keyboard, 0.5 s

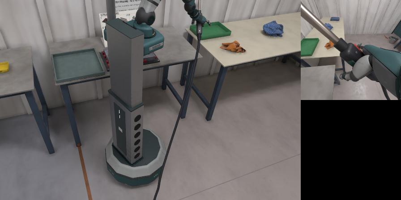R 384 788 1692, -8 82 57, 98 17 -9, 64, tips 20 13 125, 26 141 99, 5 42 100. Base. Camera 2044, 3 68 73, 100 -5 0

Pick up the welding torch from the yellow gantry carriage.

> a33 f21 w60 k7 q14 x2
